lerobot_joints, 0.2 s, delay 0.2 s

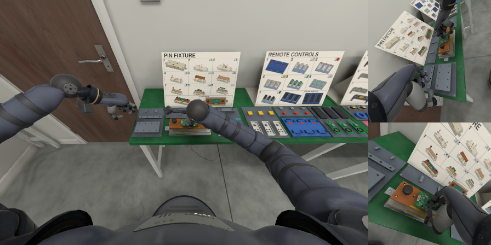R joints 47 19 -59 113 21 -105 69, 493 -30 858, -6 3 -100, 99 -9 -6, 0, tips 17 36 106, 19 54 108, 6 45 63, -10 43 56, -22 42 51. L joints 62 70 -61 111 94 -60 -19, 493 262 925, 0 0 -100, -58 81 -1, 11, tips 18 -28 106, 17 -66 108, 7 -43 74, -10 -40 66, -21 -39 59. Torso joints 643. Base. Head 0 52. Camera 125 0 1347, 62 0 -79, 0 -100 0
{"right_j1.pos": 47.3, "right_j2.pos": 18.5, "right_j3.pos": -59.0, "right_j4.pos": 113.2, "right_j5.pos": 21.2, "right_j6.pos": -104.8, "right_j7.pos": 68.6, "right_grip.pos": 0, "right_thumb_x.pos": 16.7, "right_thumb_y.pos": 35.6, "right_thumb_z.pos": 106.4, "right_index_x.pos": 18.8, "right_index_y.pos": 53.5, "right_index_z.pos": 108.4, "right_middle_x.pos": 6.2, "right_middle_y.pos": 44.6, "right_middle_z.pos": 62.9, "right_ring_x.pos": -10.2, "right_ring_y.pos": 43.0, "right_ring_z.pos": 56.0, "right_little_x.pos": -22.0, "right_little_y.pos": 42.2, "right_little_z.pos": 50.8, "left_j1.pos": 62.4, "left_j2.pos": 70.4, "left_j3.pos": -61.3, "left_j4.pos": 110.8, "left_j5.pos": 94.1, "left_j6.pos": -59.7, "left_j7.pos": -19.3, "left_grip.pos": 12, "left_thumb_x.pos": 17.5, "left_thumb_y.pos": -28.1, "left_thumb_z.pos": 106.1, "left_index_x.pos": 17.4, "left_index_y.pos": -65.9, "left_index_z.pos": 108.3, "left_middle_x.pos": 6.5, "left_middle_y.pos": -43.2, "left_middle_z.pos": 74.1, "left_ring_x.pos": -9.6, "left_ring_y.pos": -40.1, "left_ring_z.pos": 65.9, "left_little_x.pos": -21.2, "left_little_y.pos": -38.9, "left_little_z.pos": 59.3, "t1.pos": 642.9, "forward.pos": 0.0, "left.pos": 0.0, "turn_left.pos": 0.0, "pan.pos": 0.0, "tilt.pos": 52.0}

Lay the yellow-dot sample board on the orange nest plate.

{"right_j1.pos": 46.8, "right_j2.pos": 18.8, "right_j3.pos": -59.3, "right_j4.pos": 112.9, "right_j5.pos": 20.8, "right_j6.pos": -104.0, "right_j7.pos": 68.5, "right_grip.pos": 0, "right_thumb_x.pos": 17.7, "right_thumb_y.pos": 43.4, "right_thumb_z.pos": 102.4, "right_index_x.pos": 19.9, "right_index_y.pos": 47.4, "right_index_z.pos": 104.6, "right_middle_x.pos": 6.2, "right_middle_y.pos": 44.6, "right_middle_z.pos": 62.9, "right_ring_x.pos": -10.6, "right_ring_y.pos": 42.5, "right_ring_z.pos": 55.8, "right_little_x.pos": -21.6, "right_little_y.pos": 42.2, "right_little_z.pos": 50.7, "left_j1.pos": 62.4, "left_j2.pos": 70.4, "left_j3.pos": -61.3, "left_j4.pos": 110.8, "left_j5.pos": 94.1, "left_j6.pos": -59.7, "left_j7.pos": -19.3, "left_grip.pos": 12, "left_thumb_x.pos": 17.4, "left_thumb_y.pos": -28.0, "left_thumb_z.pos": 106.1, "left_index_x.pos": 17.3, "left_index_y.pos": -65.9, "left_index_z.pos": 108.2, "left_middle_x.pos": 6.5, "left_middle_y.pos": -43.3, "left_middle_z.pos": 74.3, "left_ring_x.pos": -9.7, "left_ring_y.pos": -40.0, "left_ring_z.pos": 65.8, "left_little_x.pos": -21.1, "left_little_y.pos": -38.8, "left_little_z.pos": 59.0, "t1.pos": 642.9, "forward.pos": 0.0, "left.pos": 0.0, "turn_left.pos": 0.0, "pan.pos": -0.1, "tilt.pos": 52.0}
